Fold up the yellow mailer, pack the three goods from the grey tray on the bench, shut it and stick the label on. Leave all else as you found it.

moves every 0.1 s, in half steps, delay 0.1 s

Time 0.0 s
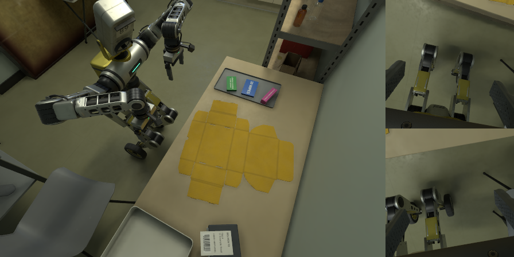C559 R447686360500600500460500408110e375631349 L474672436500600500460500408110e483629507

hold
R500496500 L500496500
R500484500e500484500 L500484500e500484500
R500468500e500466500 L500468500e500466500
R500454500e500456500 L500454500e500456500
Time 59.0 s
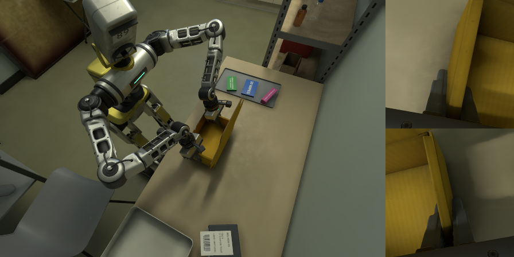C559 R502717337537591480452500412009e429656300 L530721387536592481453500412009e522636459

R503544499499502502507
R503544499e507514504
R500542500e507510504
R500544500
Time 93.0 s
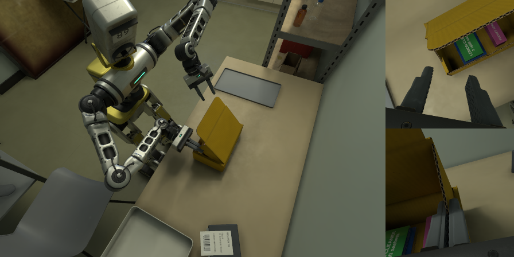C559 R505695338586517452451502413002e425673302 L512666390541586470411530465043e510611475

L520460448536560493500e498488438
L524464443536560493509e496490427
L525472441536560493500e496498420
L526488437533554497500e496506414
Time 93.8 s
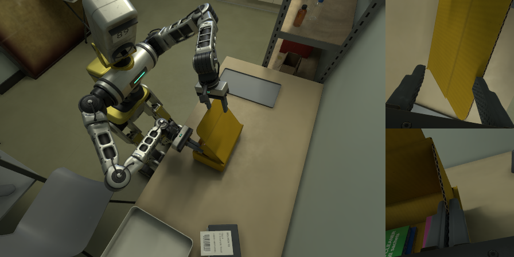C559 R505695338586517452451502413002e425673302 L520660365523597488415526545062e510613443

L471544516
L476554515e510508514
L489562509e509512505
L499562502
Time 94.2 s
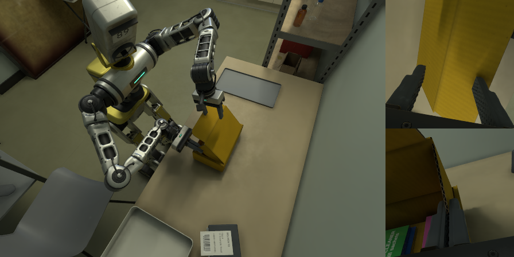C559 R505696338586516452451502413002e425673302 L516669366522597488414525545062e511616444

L510556495
L520548492501500503500
L527544488508500513500
L528538486512498521500
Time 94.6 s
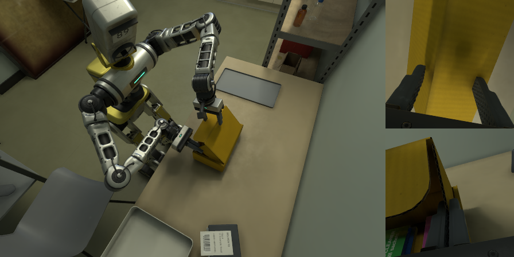C559 R505696338586517452451502413002e425673302 L517680365520597489414523546062e513620443

L518524489507498515500
L508510496
hold
hold
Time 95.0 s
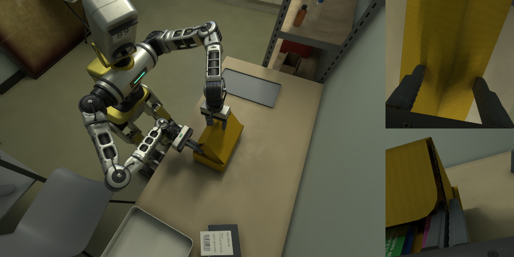C559 R505696338586517452451502413002e425673302 L520685363510599495412511546062e514626438

R499500502500500500520
hold
hold
hold
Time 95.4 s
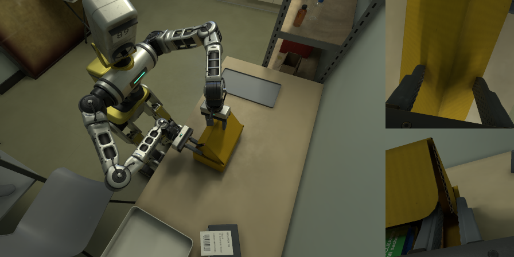C559 R505695338586517452451502413022e426673302 L520685363510599495412511546062e514626438

R497500501
R483498507500498500500
R468494512497496501500
R463494515 L504504499500500500500
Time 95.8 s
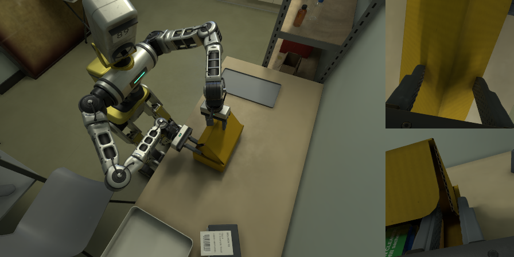C559 R503695340586517453452502412022e424673301 L520685363510599495412511546062e514626438

R466494512497496508503e491488490
R476496490499492534500e472458476
R484498467501488559500e448448467 L502504501
R487498457503484571500e439466475
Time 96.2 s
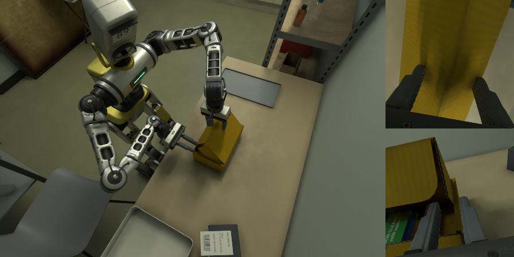C559 R497694340586526456455495411025e421670299 L520685363510599495412511547062e514626438

R489498458503482571520e453472482
R498502461502468562500e457464485
R510502465502452549525
R520504467502438539500
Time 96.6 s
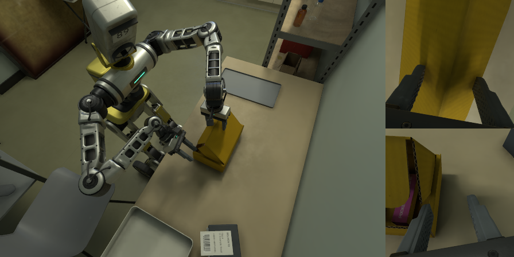C559 R495694331569566468477478405045e410662294 L520685363510599495412511547063e514626438

R529506470502430530517
R532508479504428525500
R532510492504426525511
R530518510504426525500
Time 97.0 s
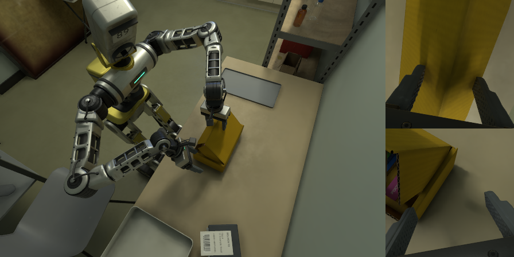C559 R502695325556583505536482408098e407656293 L520685363510599495412511547063e514626438

R528522524504426525510
R526524530504426525500
R526522530504428525500
R516516520501454515500
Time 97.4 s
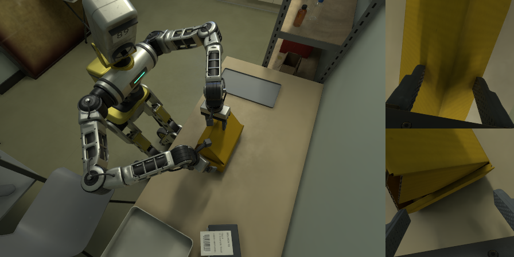C559 R507698329532590530577494436108e419658296 L520685363510599495412511547063e514626438

R506506508501482504500
hold
hold
hold
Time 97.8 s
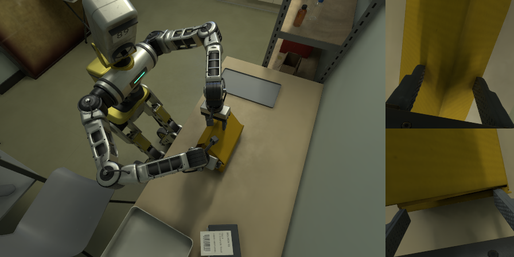C559 R509700332519591537589500454108e428658300 L520685363510599495412511547062e514626438

hold
R501502498
R501502496
hold
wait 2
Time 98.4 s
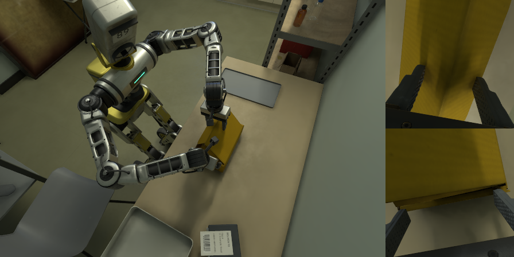C559 R509701331519591536589500453108e428658300 L520685363510599495412511547062e514626438

R503512499500502500500
R503524497
R501528496
R501524498 L504504499
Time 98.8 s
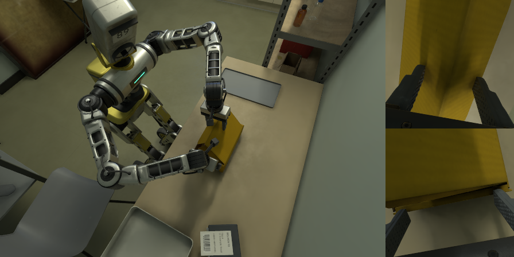C559 R510704331520591536588500453108e428660300 L520685363510599495412511547062e514626438

R501520498 L507510498501500503500
R500524500 L510520495502500505508
L510532495502500505500
R501524498497500503500 L508540496502500505513
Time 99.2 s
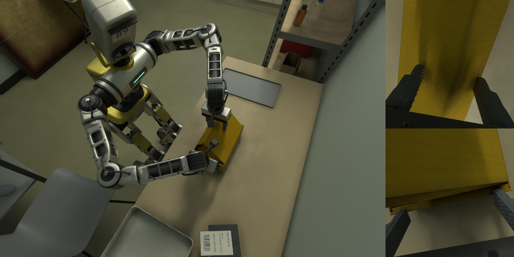C559 R510704331521591537588499453108e428661300 L521687363507600496412509547071e514627437

L503540499499500497500e503510497
L503538499494500492500
L500536500494500487500
L499534502492500487500
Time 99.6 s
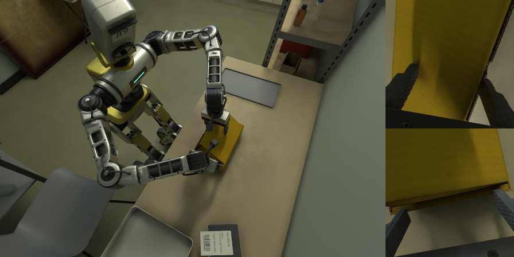C559 R510704331520591537588500453108e428661300 L521694363510599494413512547078e515630437

L497530503495500490500
L494526504
L486518510505498510500
L478512514511500523500
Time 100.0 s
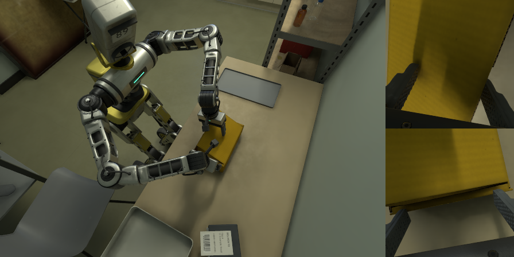C559 R510704331520591537588500453108e428661300 L519699363517598491414519547079e516630439

L478514514514500526500
L487518506513500524500
L495520502512500521500
L497518501510500520500
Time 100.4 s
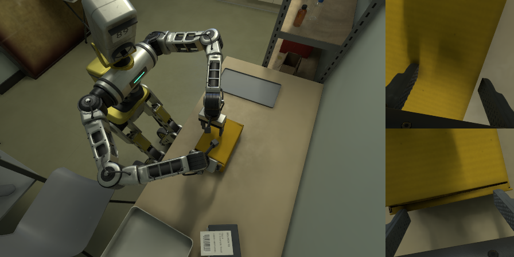C559 R510704331520591537588500453108e428661300 L516701366501600499412502547078e517634437

L498514499509500516500
L498512499507500511503
L498508499504500508500
Le499500497
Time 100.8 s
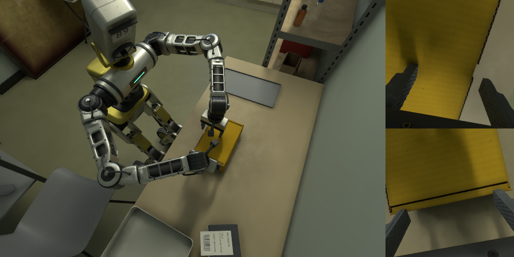C559 R510704331520591537588500453108e428661300 L515703366492600504412491547081e516637435

hold
hold
hold
hold
R498510499e498494499 L519494517499500497500
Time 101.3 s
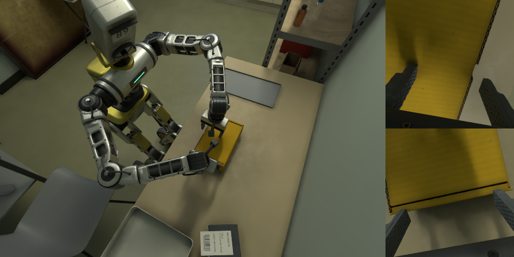C559 R510704331520591537588500453108e428661300 L515703366491600504412490547081e516637434

R500498500492500504486e502486501 L538484536498500495500
R501494503476500513500 L554484546498500495500
R502492507461500522486 L556492545498500495500
R504490506451500525500 L559500544496500494500
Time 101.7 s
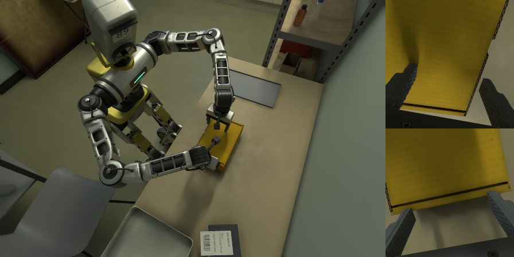C559 R510704331514595527588500453081e430658301 L524701373495600503412494547081e519635441

R504492506454500524500 L559504544496500492500e510500544
R501500503469500515500 L552512539498500495500e507500536
R500510500 L544520532498500495500
R501518498e500502500 L526526517
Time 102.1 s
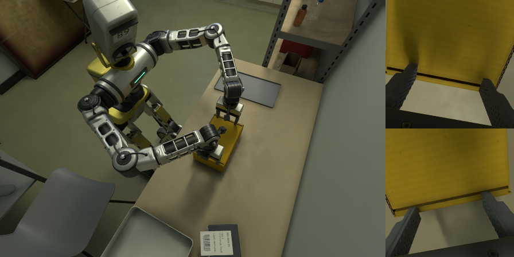C559 R510703332500600500588500453080e442651309 L537703383499600500412500547081e521636452

R500526500e498506499 L509530505
R500534500e500510500 L502530501
R499540497 L502538501
R499542497
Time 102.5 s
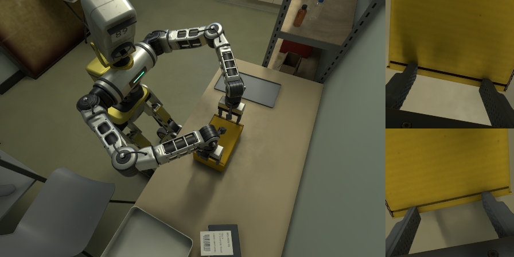C559 R510704332501600500588499453080e442651309 L537704383500600499412500547081e522637453

hold
hold
hold
R496492492498500499500 L503502503
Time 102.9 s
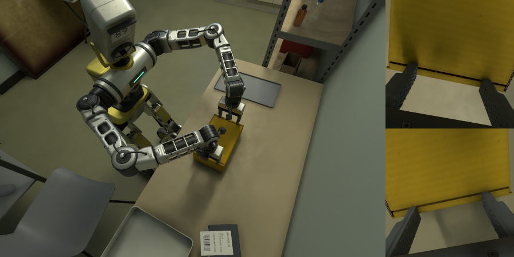C559 R510704332501600501588499453080e442651309 L537704383499600499412500547081e522637452

R491446484496496492495 L506472502503496499493
R479412463494490475500 L506458500501474498500
R465412441492484461496 L502462501499454497491e496476501
R466446414491484459500 L504478499500444500500e494476498
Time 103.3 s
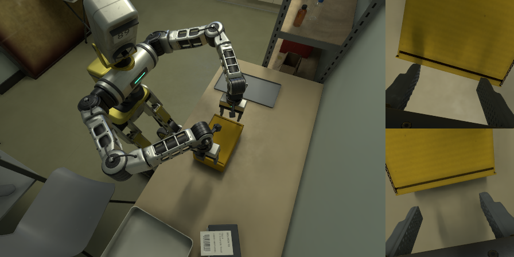C559 R507692326513599498590488457071e436647304 L538698384500600500407500536067e521635453

R474478398489484458496 L506484500500440500493
R476492390491482459500 L508484501500440500500
R475496388491482459495e379520475 L508484501500440500494
R476498386491484459500 L508484501500440500500
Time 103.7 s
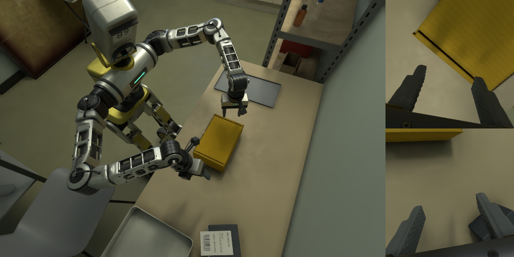C559 R501686304543590494586457471062e411649294 L540695384500600500400500492054e520631453

R477498388491484459496 L508484501500440500493e495484496
R477496388491484459500 L508484501500440500500e495482496
R477498388491482459496 L508486501500440500493e495486496
R477498388491482459500 L508486501500440500500e495488496
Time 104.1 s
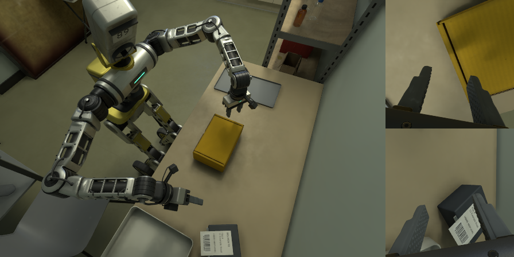C559 R496685280569572496571431485054e389653293 L542691384500600500414500449040e519628452

R477500388490484461496 L508484501500442500493
R484506393488484460500 L508484501500442500500
R493520404488484462500e516554503 L506486500500446500500
R513554437492490474500e540562501 L504492499500464500500
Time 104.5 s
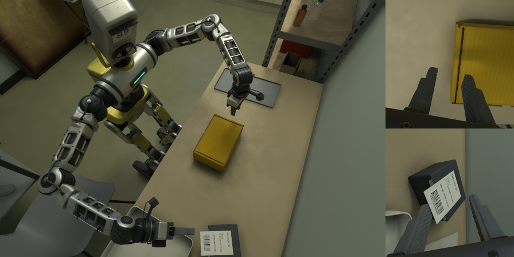C559 R491686256587549501549413498050e382657294 L543687384500600500444500417033e518626452

R531586472 L502498501
R531564496
R514526503
hold
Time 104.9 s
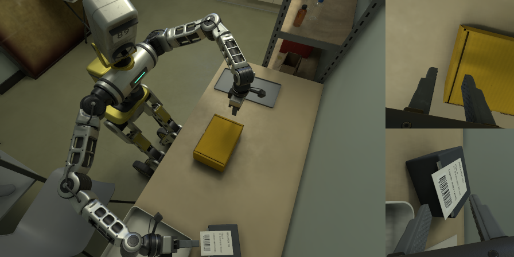C559 R496699250591542503542409501050e390668294 L544687384500600500453500412033e518625451

hold
hold
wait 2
R499500502
hold
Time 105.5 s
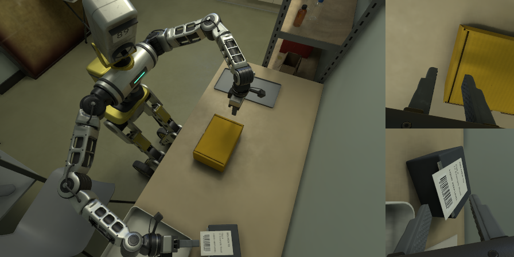C559 R496699251591542503542409501050e390668294 L544687384500600500453500412033e518625451

hold
hold
R525512502
R547524504
R547524504
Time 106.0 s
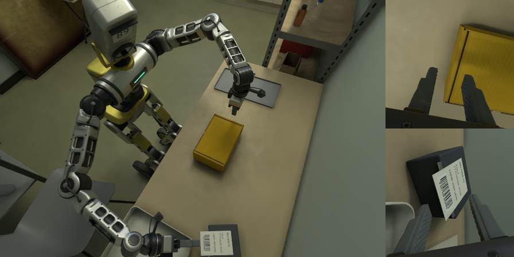C559 R498700251591542502542409501050e392669294 L543687384501600500453500412033e518625451

R531514502
R515504501
hold
R500502500500500500500
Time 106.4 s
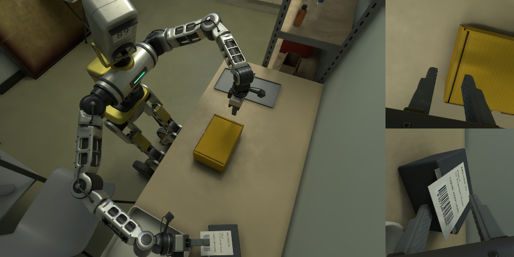C559 R505703251591542503542409501050e400672295 L544687384501600500453500412033e518625451

R500502500500500500460
R500500500500500500460
R500500500500500500460
R504498501501500498483
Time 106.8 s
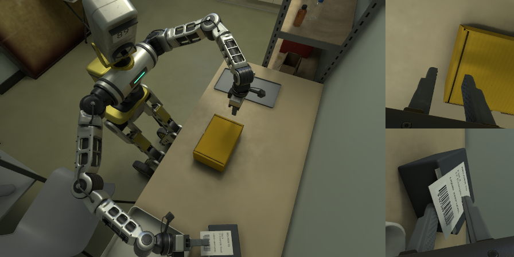C559 R504703251591542503542409501009e399672295 L543687384501600500453500412033e518625451

R504502499
hold
hold
hold
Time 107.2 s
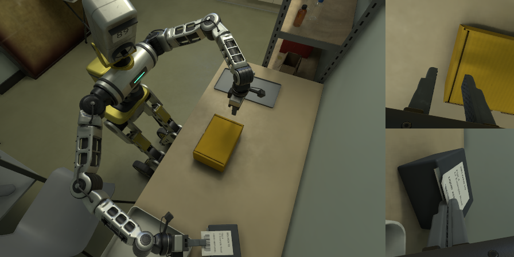C559 R505703251591542503542409501000e399672295 L543687384501600500453500412033e518625451

R475464500499506497500
R446426503498514493500
R442418529497520490500
R459440558499520491500
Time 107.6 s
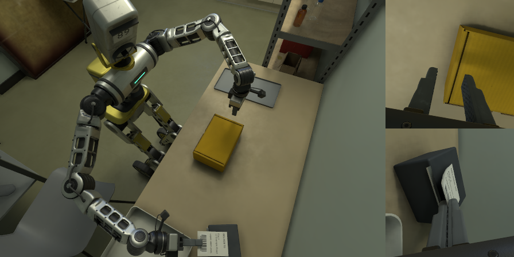C559 R497693252592538496538408499000e384665294 L544687384500600500453500412033e518625451

R482470559500514494500
R498488544499506496500
R505498535501504498500
R505500534501504498500e492480499
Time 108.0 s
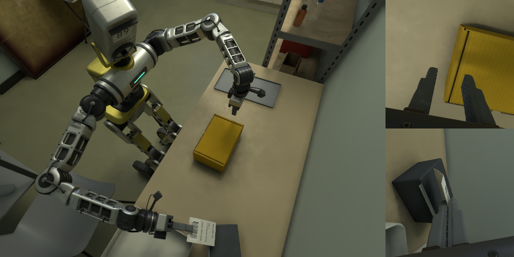C559 R494687262593535487535406497000e376660295 L544687384500600500453500412033e518625451

R505498534499504497500
R503498533499504497500
R503502535501504498500
R505500535501504498500
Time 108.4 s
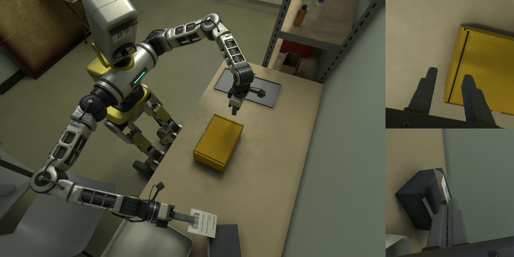C559 R495687269593533484533406496000e375657296 L544687384500600500453500412033e518625451

R506500538501504498500
R506500538499506496500
R506500538499506496500
R504498537499506497500e501520503
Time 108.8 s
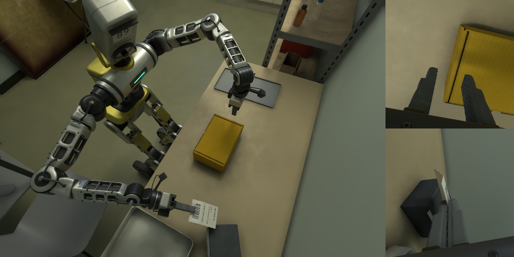C559 R496687277593531481531405495000e374659296 L544687384500600500453500412033e518625451

R505498542499506497500e501524503
R509502571499510496500
R514498600498514493500
R514496613499516491500
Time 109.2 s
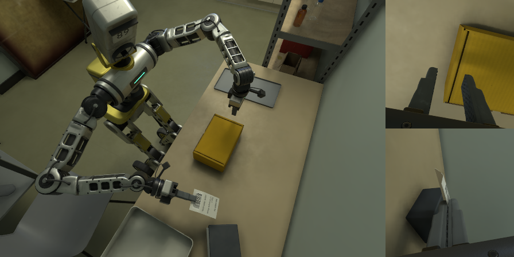C559 R498687292592528474528404494000e377667296 L544687384500600500453500412033e518625451

R514496613499518491500
R514496613497518490500
R516498613497516490500
R518500614498516493500
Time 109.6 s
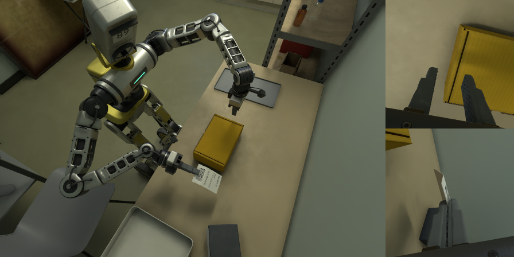C559 R500686313591522464521403493000e388680298 L544687384500600500453500412033e518625451

R522502613498516493500
R532504610498512495500
R541508609
R550510608
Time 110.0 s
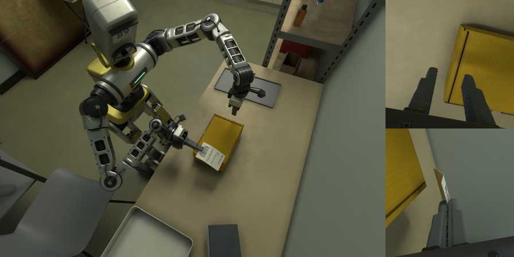C559 R505686338587517454515401492000e412699311 L544687384501600500453500412033e518625451

R550510600e586522576
R532506562
R509502522
hold
